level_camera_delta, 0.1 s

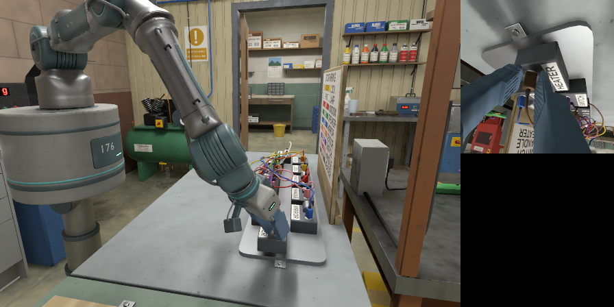R 86 311 547, 43 80 42, -64 -6 76, 22. Base. Camera 1237, 0 25 97, 100 2 0

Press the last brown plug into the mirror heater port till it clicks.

R495490495 B500500500
